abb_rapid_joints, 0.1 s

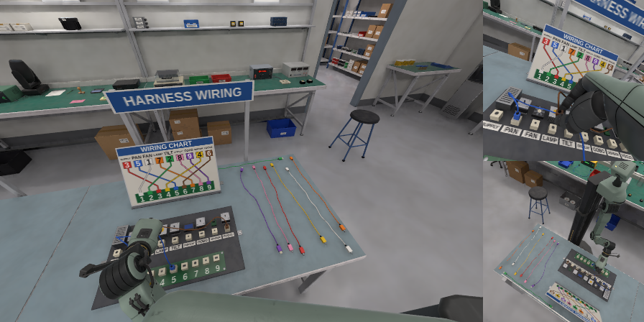R joints 37 0 140 -22 -94 39, 409 -323 946, 29 -14 -95, 11 -98 18, 0, tips 21 45 149, 22 70 151, 8 54 76, -13 52 67. Torso joints 593. Base. Head -85 42. Camera 37 -83 1580, 7 -74 -67, -100 -9 0
MoveAbsJ [36.9,-0.2,139.8,-22.5,-93.6,39.4], vmax, fine, tool0;
g_MoveTo 0.0;
Set_thumb [20.7,44.6,148.9];
Set_index [22.3,69.9,150.6];
Set_middle [8.0,54.2,75.9];
Set_ring [-13.4,51.9,67.4];
Set_torso [592.7];
Set_base [0.0,0.0,0.0];
Set_head [-84.9,42.1];

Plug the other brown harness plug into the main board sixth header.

MoveAbsJ [39.0,-0.3,138.0,-9.6,-88.9,47.1], vmax, fine, tool0;
Set_thumb [23.3,60.5,143.8];
Set_index [24.4,53.9,145.1];
Set_middle [8.0,54.2,75.8];
Set_ring [-13.4,52.0,67.4];
